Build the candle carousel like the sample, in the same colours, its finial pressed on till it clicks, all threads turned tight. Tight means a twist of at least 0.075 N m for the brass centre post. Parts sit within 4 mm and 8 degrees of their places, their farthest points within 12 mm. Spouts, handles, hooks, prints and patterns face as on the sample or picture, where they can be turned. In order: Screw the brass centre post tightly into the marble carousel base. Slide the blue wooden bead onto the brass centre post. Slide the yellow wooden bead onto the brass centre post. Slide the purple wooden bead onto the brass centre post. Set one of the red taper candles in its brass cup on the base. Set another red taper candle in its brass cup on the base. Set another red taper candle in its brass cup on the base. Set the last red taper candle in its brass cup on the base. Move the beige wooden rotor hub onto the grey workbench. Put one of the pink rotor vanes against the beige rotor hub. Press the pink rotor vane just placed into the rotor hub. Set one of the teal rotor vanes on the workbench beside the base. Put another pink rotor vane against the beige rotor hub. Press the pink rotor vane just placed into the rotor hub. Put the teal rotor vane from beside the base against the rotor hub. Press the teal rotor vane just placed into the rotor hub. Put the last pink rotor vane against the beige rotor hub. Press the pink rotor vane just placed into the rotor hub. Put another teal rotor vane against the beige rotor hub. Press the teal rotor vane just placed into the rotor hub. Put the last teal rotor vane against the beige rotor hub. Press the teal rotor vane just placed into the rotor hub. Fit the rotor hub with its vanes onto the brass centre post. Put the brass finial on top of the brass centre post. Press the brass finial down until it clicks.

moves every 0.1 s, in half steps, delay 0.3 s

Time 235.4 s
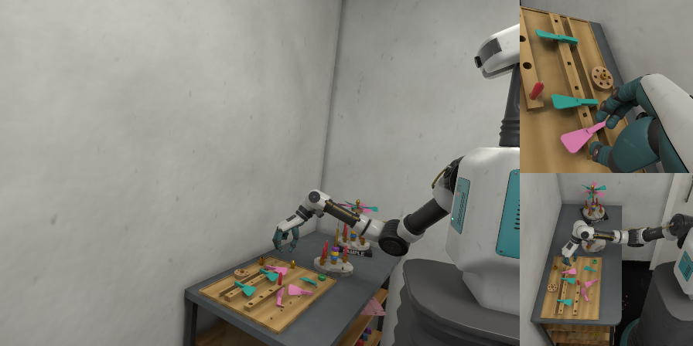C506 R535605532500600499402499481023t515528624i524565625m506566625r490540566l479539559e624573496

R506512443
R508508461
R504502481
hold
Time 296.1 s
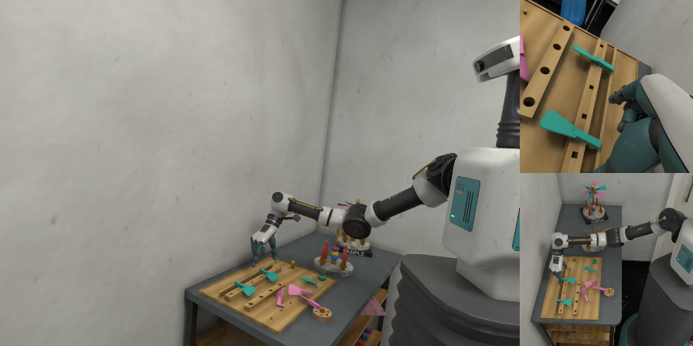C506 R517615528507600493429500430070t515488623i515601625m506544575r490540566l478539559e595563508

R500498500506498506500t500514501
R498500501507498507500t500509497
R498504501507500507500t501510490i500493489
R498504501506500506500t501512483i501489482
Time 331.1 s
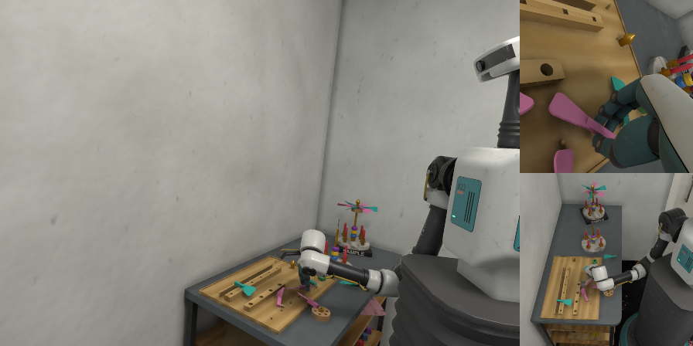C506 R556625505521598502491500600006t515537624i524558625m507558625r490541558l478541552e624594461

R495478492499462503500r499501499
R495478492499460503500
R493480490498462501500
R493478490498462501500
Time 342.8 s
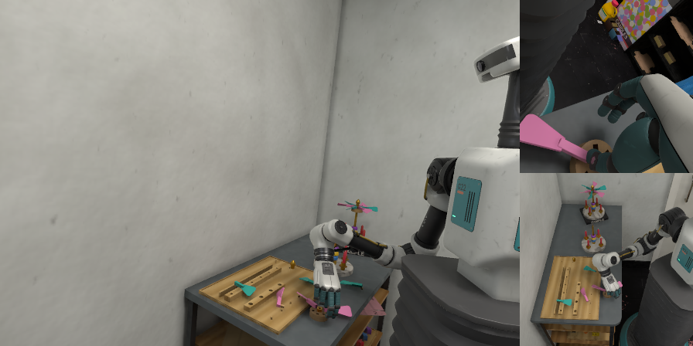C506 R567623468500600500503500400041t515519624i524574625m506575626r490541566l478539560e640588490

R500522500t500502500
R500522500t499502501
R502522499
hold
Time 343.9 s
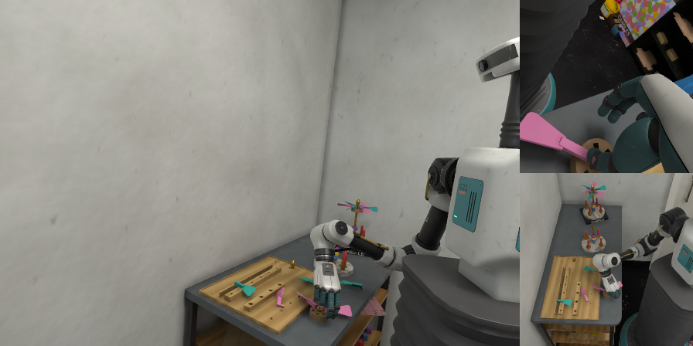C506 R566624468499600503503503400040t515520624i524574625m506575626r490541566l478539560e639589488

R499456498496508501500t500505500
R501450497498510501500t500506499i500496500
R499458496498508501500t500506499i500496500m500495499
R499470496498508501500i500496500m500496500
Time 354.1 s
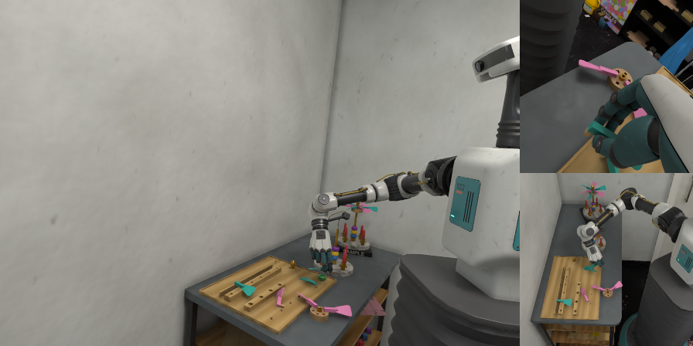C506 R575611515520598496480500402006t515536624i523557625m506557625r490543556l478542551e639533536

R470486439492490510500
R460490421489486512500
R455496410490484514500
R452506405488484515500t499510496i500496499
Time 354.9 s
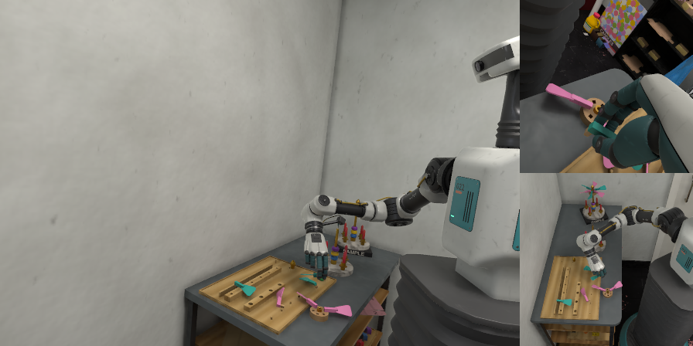C506 R563609493510599488494488401006t515536624i523557625m506557625r490543556l478542551e635559524

R482534462493492504500
R491524479497496502500
R497514492
hold
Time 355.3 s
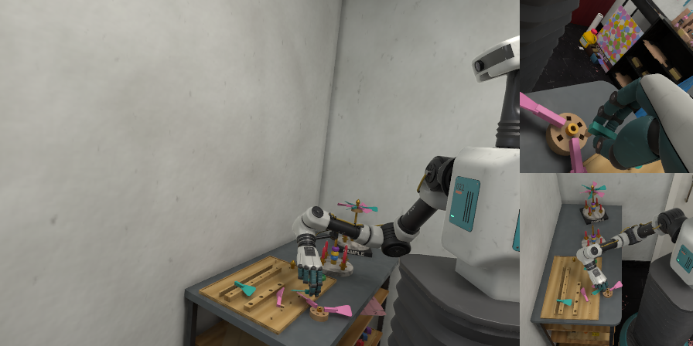C506 R555617477503598480505480402006t514536624i524557625m506557625r490543556l478542551e627578506

R502500499
hold
hold
Rt501510497m500494497
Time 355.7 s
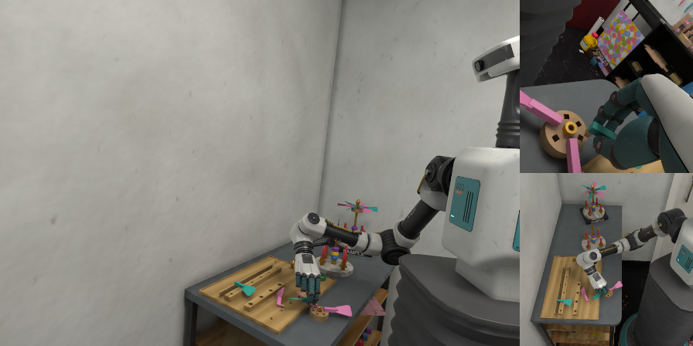C506 R554621475503598478507478403006t514536624i524557625m506557625r490543556l478542551e626581501

R499498498
R499504498500502500500
R501508497500504500500
R503508498
R501506497501502502500
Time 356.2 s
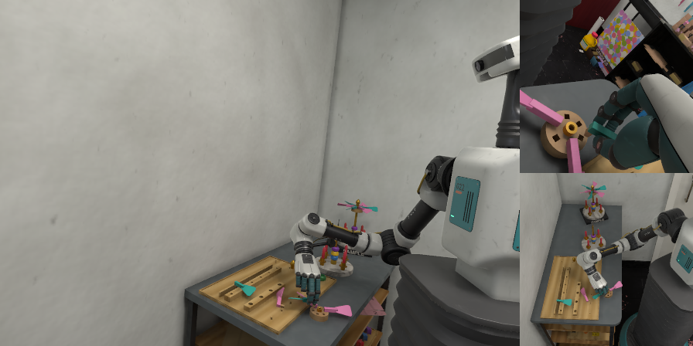C506 R554621475503598478507478403006t515536624i524557625m506557625r490543556l478542551e626581501

R499504498
hold
hold
hold
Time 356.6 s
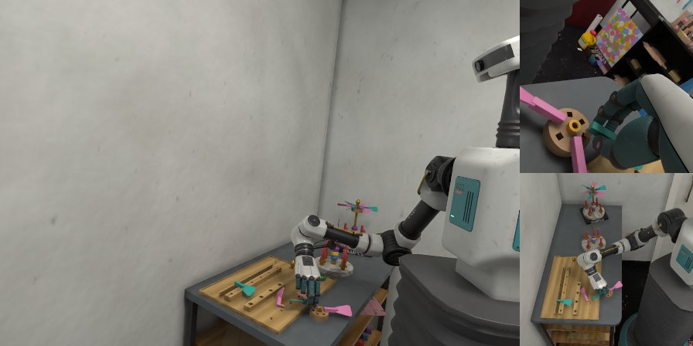C506 R554623475502598478505478403006t515536624i524557625m506557625r490543556l478542551e627581501

hold
hold
R502496499
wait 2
R501498497
hold
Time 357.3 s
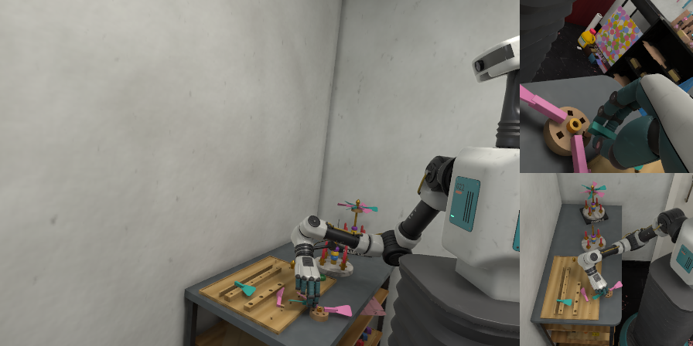C506 R554623475501598478505478402006t515536624i524557625m506557625r490543556l478542551e627582501

hold
hold
R501500497502500499500
R501504497
R499506498
R499504498
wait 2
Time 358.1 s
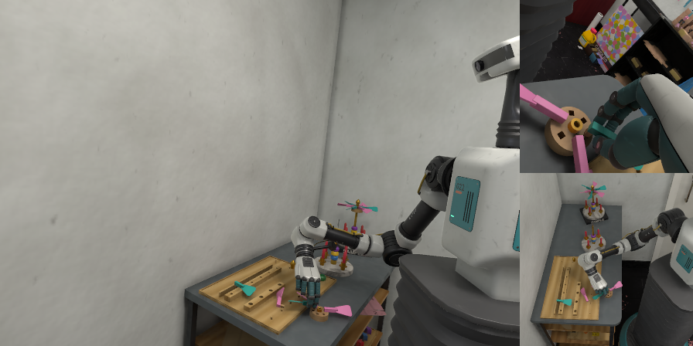C506 R554624475502598479504479402006t515536624i524557625m506557625r490543556l478542551e627582500

hold
R503502498500500507500
R506508498500500514500
R506506498499500513500
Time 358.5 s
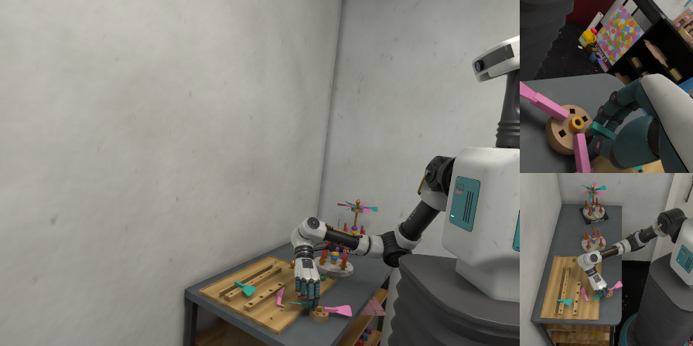C506 R554625475502598479504479402006t515536624i524557625m506557625r490543556l478542551e627582500

hold
hold
hold
R503502498499502510500t502515495i498493498m500493497
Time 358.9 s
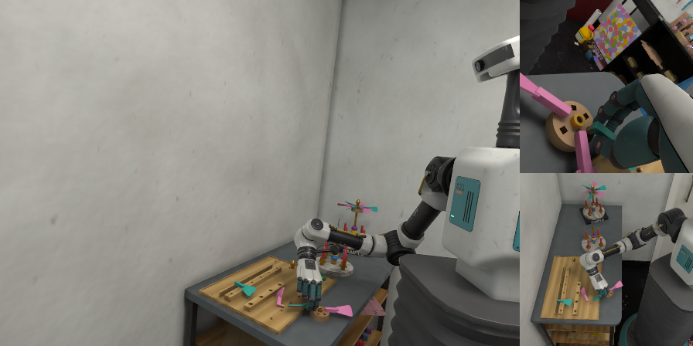C506 R554626475495597478506479402006t514536624i524557625m506557625r490543556l478542551e630581501

R506502498500502522500t503519494i498491497m500491496
R509502499500502526500
R511504498498502523500t503518493
R508504497498502516500
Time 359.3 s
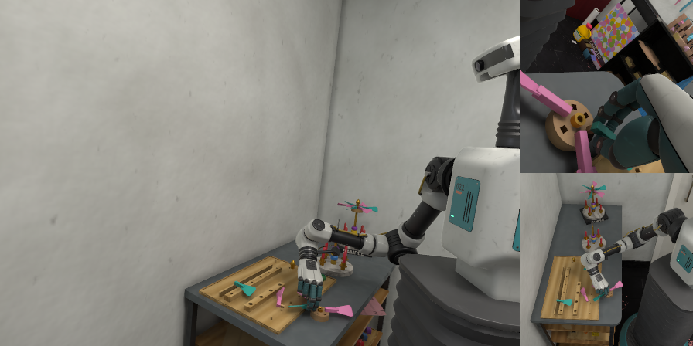C506 R554626475490597478506479403005t514537624i524557625m506557625r490543556l478542551e632581502

hold
hold
hold
R501500497t503516495m499491496
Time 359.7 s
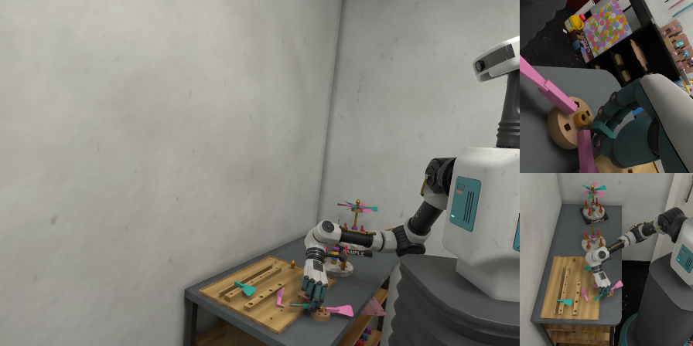C506 R555626475476594478508479403005t515537624i524557625m507557625r490543556l478542551e639577507

R502496499t503514495i498492497m499492496
R502496499500508500500t503513496i498493497
R501498502500516500500t502512496i498494497m499493496
R502498503500526500500t502511497i499494498m499494497
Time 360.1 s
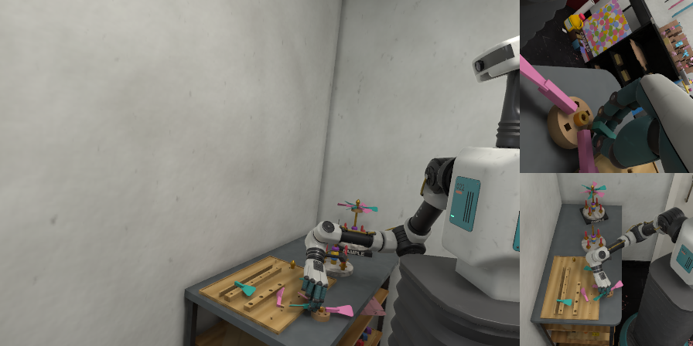C506 R555626475476594478508479403005t515537624i524557625m507557625r490543556l478542551e640577507

R502498506500534500500
R503498508500538500500t502510497
R503498508500538500500i499494498
R503500505501538502500m500495498
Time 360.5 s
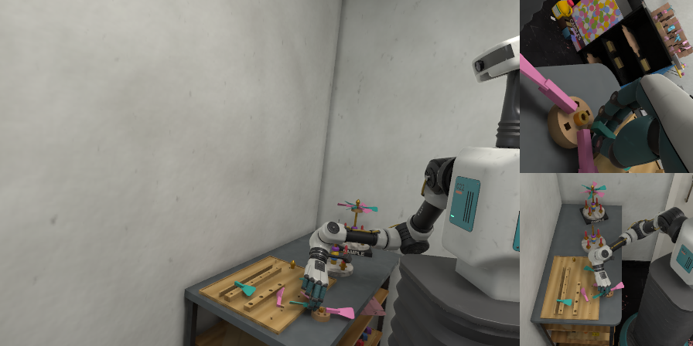C506 R556626476473595481494479402006t515537624i523557625m507557625r490543556l478542551e644575510

R503500505501538502500t501510497
R505498504500538500500
R505498504500538500500
R505500504500538500500i499495498
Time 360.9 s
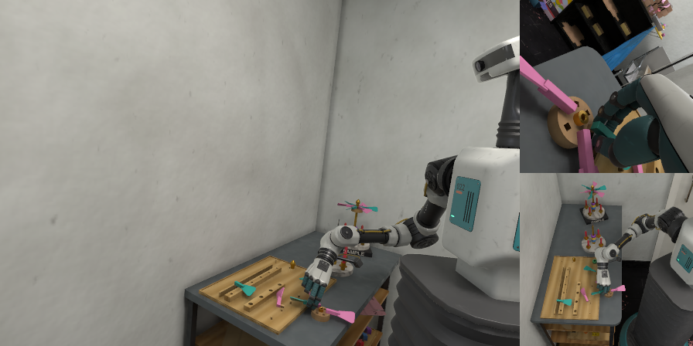C506 R556626478469594489468479408006t515537624i524557625m507557625r490543556l478542551e652569513

R505500504500538500500
R507498503500538500500
R507498503503538501500
R507498503503538501500
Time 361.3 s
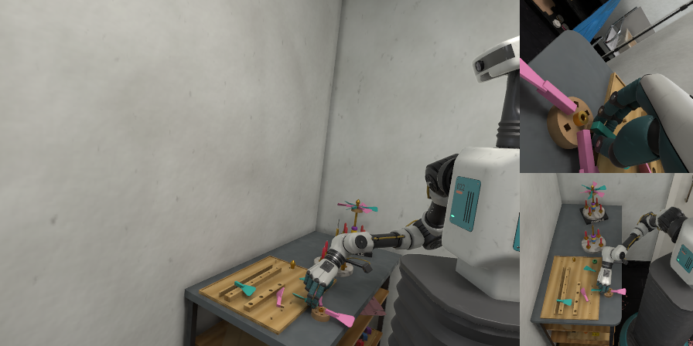C506 R557626480467595498444479420006t515537624i524557625m507557625r490543556l478542551e661568511

R507498503500538500500
R506498501500538500500
R506498501500536500500
R504498499502530499500
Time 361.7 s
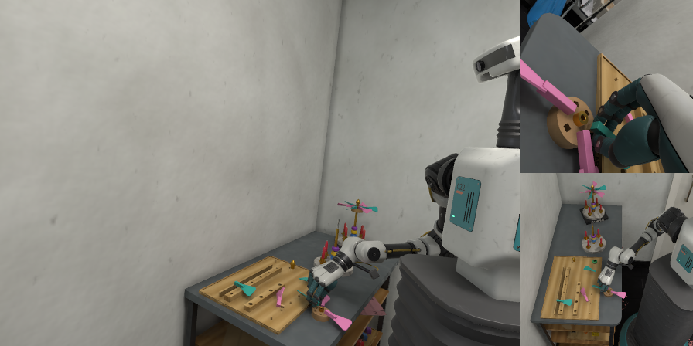C506 R559626481468594507424479439006t515537624i524557625m507557625r490543556l478542551e669573500

R502498499503522501500
hold
R499500498500504500500
hold
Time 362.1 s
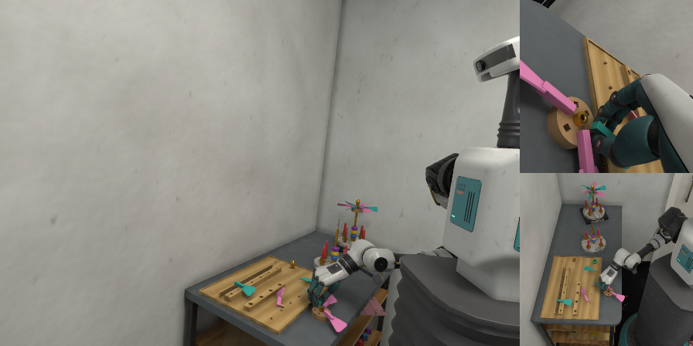C506 R561626482471595514411479459006t515537624i524557625m507557625r490543556l478542551e674579486

hold
R499498498
hold
Rt501505499i499497499m499497499
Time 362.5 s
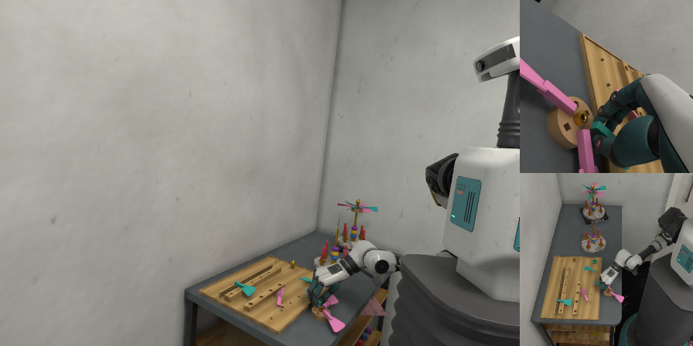C506 R561626482471594515410479462006t515537624i524557625m507557625r490543556l478542551e675580481

Rt500501500i500499500m500499500
Rt500498500i500502500m500502500
Rt500497500i500503500m501503500
hold
Ri500501500
Rm499501500r500499502l500499501
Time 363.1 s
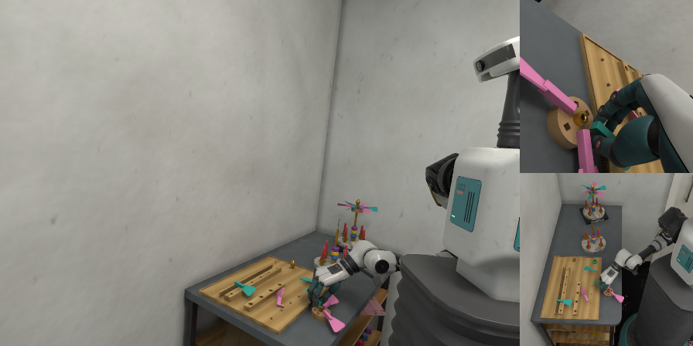C506 R561626482471594516410479462008t515535625i524558626m507558625r490543556l478542551e675580482

R496496498r500498506l501498505
R496488498r500498504l500498504
R498474497r500498506l501498506
R495468496498498494500t500488500i500512500m500511500r500499505
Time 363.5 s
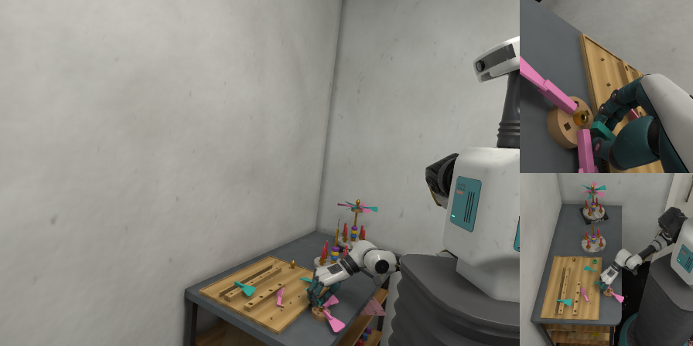C506 R561626482471594516410479462013t515533625i524560625m507561625r490543557l478542551e675580482

R486474490493498486500t500486500i500514500m500513500r500499505l501499504
R480484484487496477500r500500502
R476490482483496470500r500500501
R476494482485496469500m500502500r500500501
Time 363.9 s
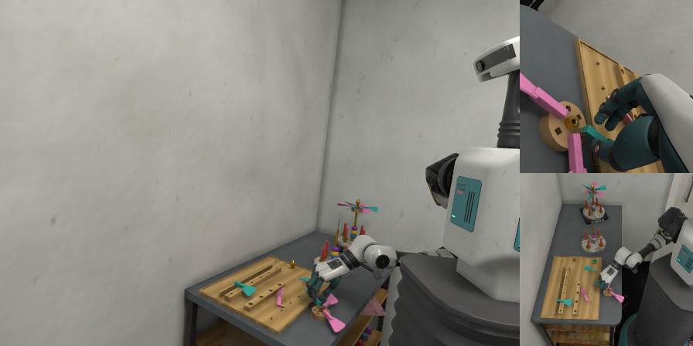C506 R561621482474595514410481461023t515528625i524566625m506566625r490540564l479539558e674579484

R479496483486496471500
R486496485489496479500
R492496491
hold
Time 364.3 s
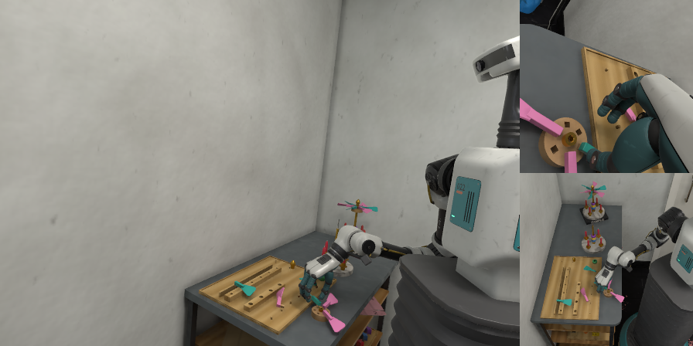C506 R557620478493600503409495460040t515519625i524574625m506574625r490540566l479539559e662583489

hold
hold
R496502498
R493508497
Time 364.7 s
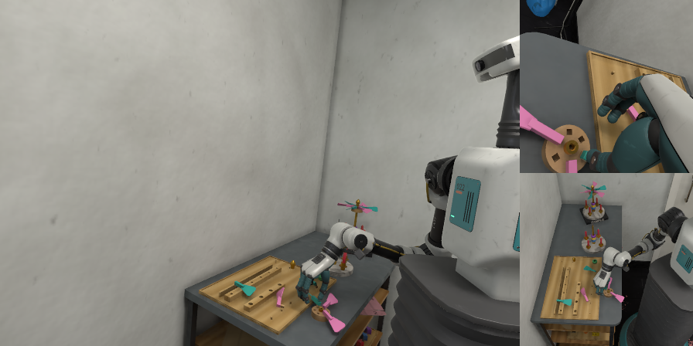C506 R556620477500600500409500459041t515519625i524574625m506574625r490540566l479539559e655585489

R492512495
R492510495
R495508496
Rt500503500
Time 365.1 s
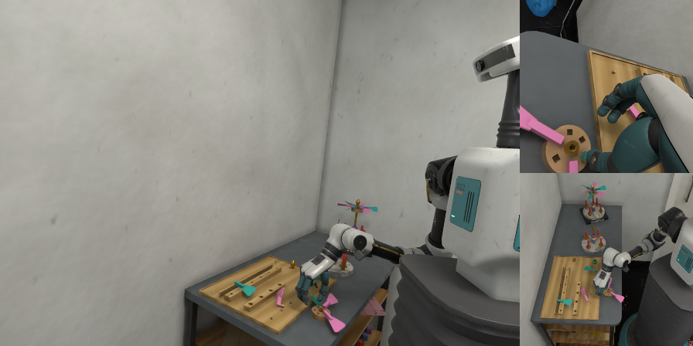C506 R555621477500600499409500459041t515519625i524574625m506574625r490540566l479539559e655586488

hold
Rt500505500
Rt500506499
R496504498
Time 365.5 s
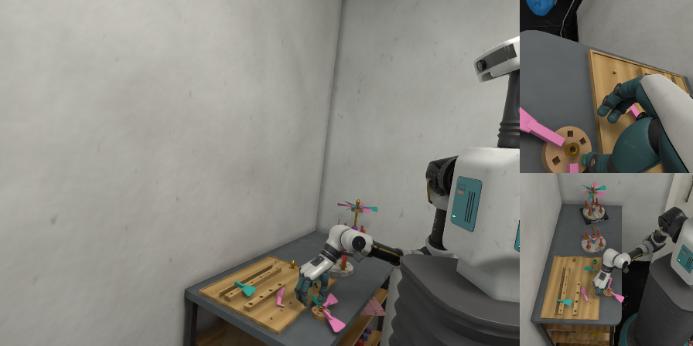C506 R555622476500600500409500459044t515516625i524574625m506574625r490540566l479539559e654587486

Rt500507499
R493508497t500507499
R496512498t500507500
R499518498500500500500
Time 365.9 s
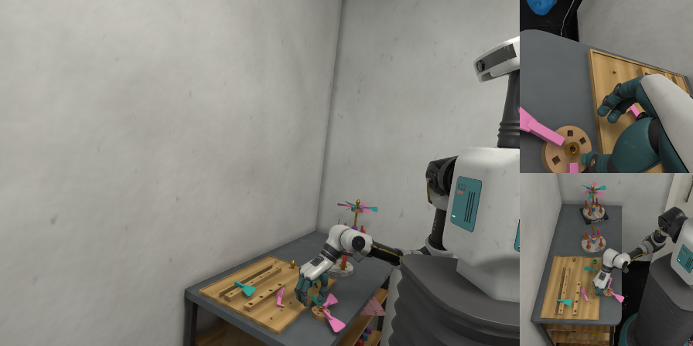C506 R555622476500600500409500459043t515517624i524574625m506574625r490540566l479539559e654587486

R500522500
R500526500
R499526498t499503500
hold
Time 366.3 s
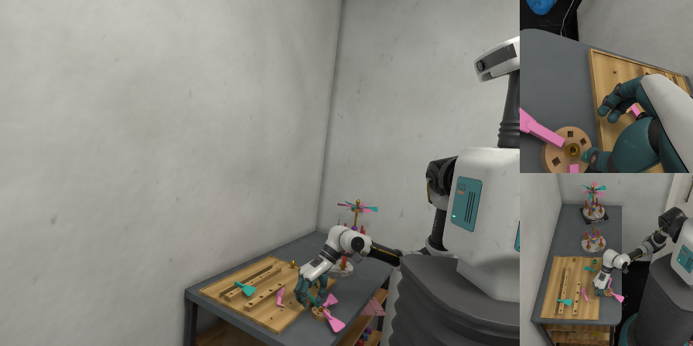C506 R555623476500600500409501459039t516521624i524574625m506574625r490540566l479539559e653587485

hold
R500524500t499503500
hold
hold
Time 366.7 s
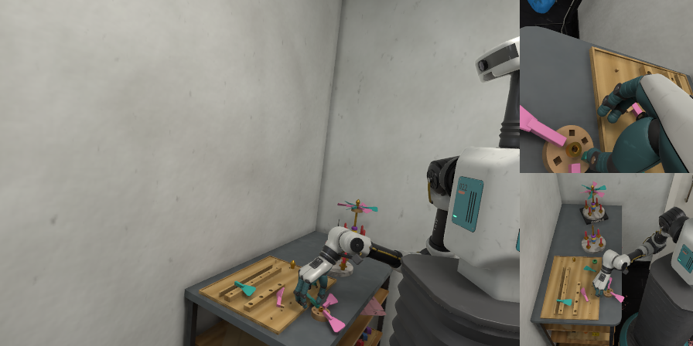C506 R555623476501600501409501459040t515520624i524574625m506574625r490540566l479539559e653588484

R502518499
R502512499t498503501
R499500498497502502500
R496486501497506502500t499506500i500495500m500495500
R491472504495512503500
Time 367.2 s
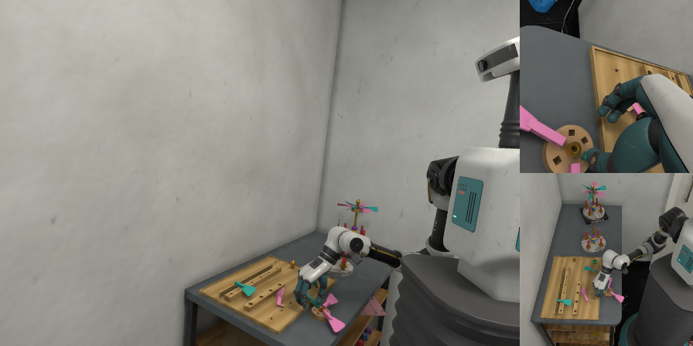C506 R555624476501600501409502459039t516520624i524574625m506574625r490540566l479539559e653588484

R487460509493518500500t501506500i500495500m500495500
R480462513492524498500i500495500m500495500
R470466520489530498500t500501500i500499500m500498500
R463472527489534498500t500506498i499496499m500496499r500500498l500501499
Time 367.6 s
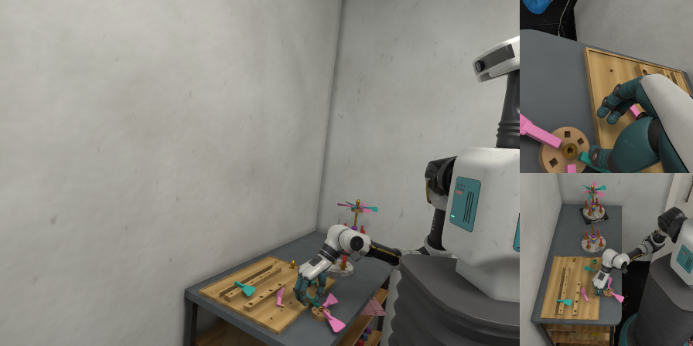C506 R554621477501600498407500463031t515525624i524571625m506571625r490540566l479539559e653587487

R457478533489534498500t500502500i500499500m500499500r500500499l500501500
R452488536487534499500t500505499i500497500m500497499r500500499l500500499
R450496537488532500500t501507498i500496499m500496498r500500497l500500497
R455504534491528501500t500497500i500499500m500500501r500500501l500500501
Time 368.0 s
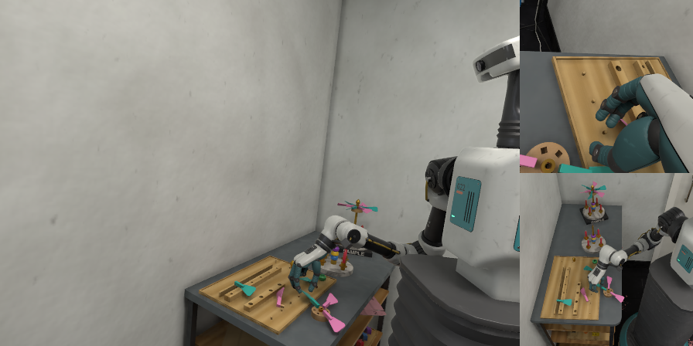C506 R548614481502600491401500483024t515529624i524567625m506567625r490540566l479539559e649585493

R460508531493524500500m500501501
R473508520496518501500i500502501r500500502l500500502
R482508512497512502500r500500501
R492504503
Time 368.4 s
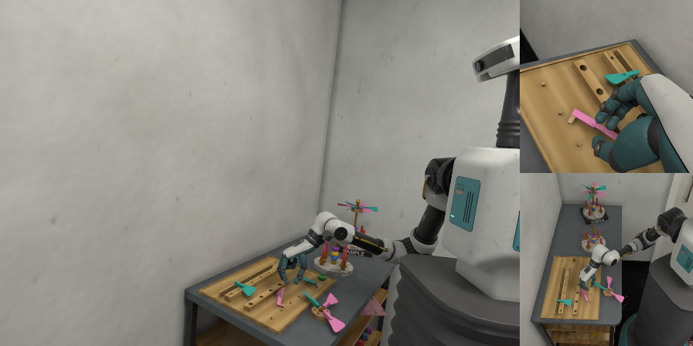C506 R539613489499598482400500506014t516535623i523563624m506563624r490540563l478539557e641585496

R497500499500502500500l501500500
hold
hold
R501514497
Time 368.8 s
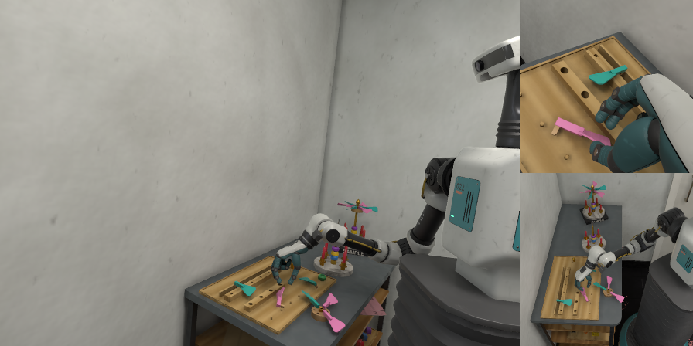C506 R534615492497598479401500515022t515528624i524565625m506565625r490540566l478539559e638585495

R501532497500498500500
R501536497
R502528499
R506516498
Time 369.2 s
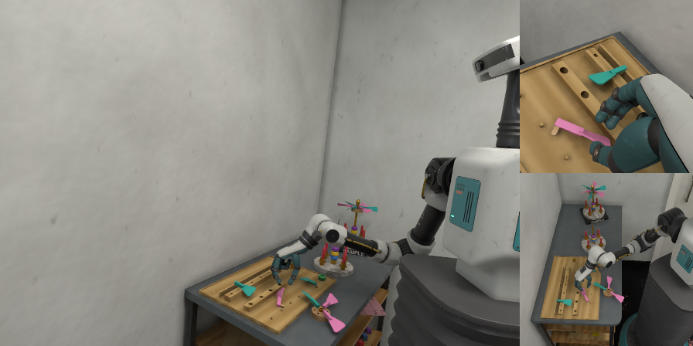C506 R534616492497598479401500516022t515528624i524565625m506565625r490540566l479539559e638586494

R513506498
R516502499
R516502499
R516506499
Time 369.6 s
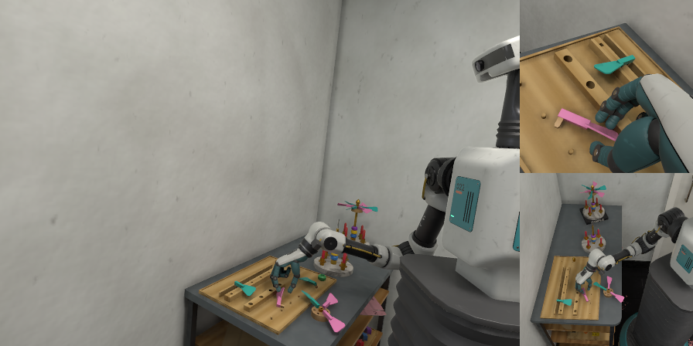C506 R535623492497598479401500515022t515528624i524565625m506565625r490540566l479539559e639587492

R517508501
R513506501
hold
R501490497
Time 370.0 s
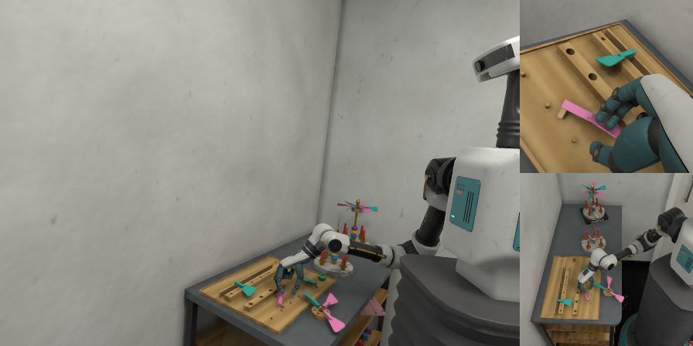C506 R538624493497598479401500515022t515528624i524565625m506565625r490540566l479539559e643586493

R498480497
R498464497
R499456498
R499468498
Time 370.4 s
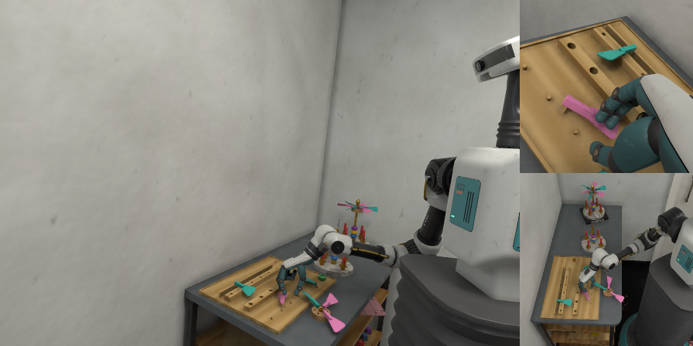C506 R540625493497598479401500515022t515528624i524565625m506565625r490540566l479539559e645585494

hold
hold
hold
hold
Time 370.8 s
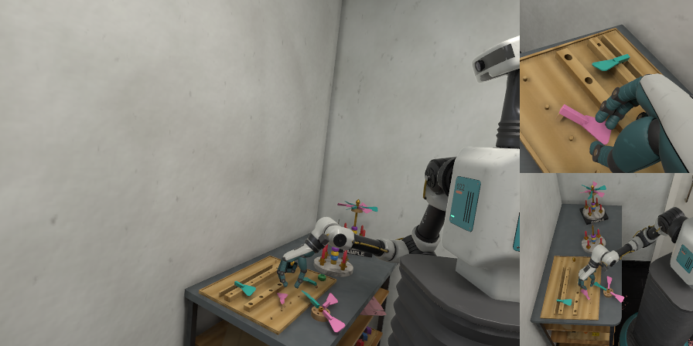C506 R540618493497598479401500515022t515528624i524565625m506565625r490540566l479539559e645583498

hold
hold
R497498499
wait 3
R495494492501498497500
R490490485499496491500
